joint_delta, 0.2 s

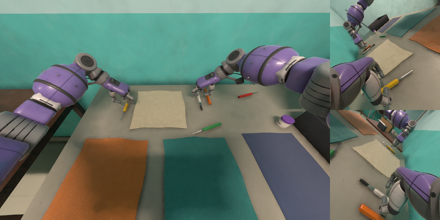R joints -60 147 71 50 -40 63 90, 638 -193 30, 10 -1 -99, 2 100 -1, 15, tips 17 26 106, 17 67 107, 6 44 74, -10 40 66. L joints 89 37 -44 66 91 -89 -75, 580 204 31, 4 0 -100, 5 100 0, 18, tips 17 -23 106, 17 -67 107, 6 -43 75, -10 -40 66. Torso joints 354. Base. Head 0 49. Camera 186 0 431, 66 0 -75, 0 -100 0

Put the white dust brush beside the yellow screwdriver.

R500501496499504498498499t500500500i500501500m500500500r500500501 L499499499499499501499497t500498500i500501500m500500499r500500499 B500500500
